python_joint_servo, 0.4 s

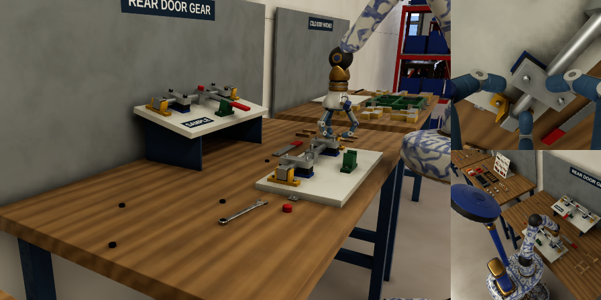R joints -23 24 -16 123 15 34 -10, 434 63 82, 1 2 -100, 100 10 1, 50, tips 0 -33 134, 28 16 134, -29 17 134. Torso joints 578. Base. Camera 87 1317 376, 50 -82 -26, -85 -52 0
arm.servo_j([-0.401, 0.425, -0.288, 2.147, 0.254, 0.590, -0.172])
arm.gripper.move(0.050)
arm.move_thumb(0.000, -0.033, 0.134)
arm.move_index(0.028, 0.016, 0.134)
arm.move_middle(-0.029, 0.017, 0.134)
torso.move(0.578)
base.move(0.000, 0.000, 0.000)

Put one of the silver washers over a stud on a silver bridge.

arm.servo_j([-0.118, 0.462, -0.228, 2.057, 0.197, 0.637, -0.801])
arm.move_thumb(0.000, -0.032, 0.133)
arm.move_index(0.029, 0.017, 0.134)
arm.move_middle(-0.028, 0.016, 0.134)
